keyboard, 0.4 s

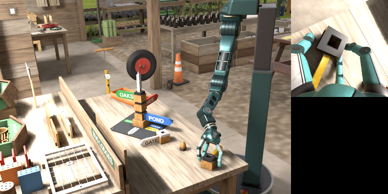R 251 865 1268, -37 76 -54, -83 0 56, 65, tips 0 -79 152, 19 11 152, -18 10 152. Base. Camera 892, -2 38 93, 100 5 0

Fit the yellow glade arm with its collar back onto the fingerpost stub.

> x32 thumb 0 42 2 index -7 -4 0 middle 6 -3 0
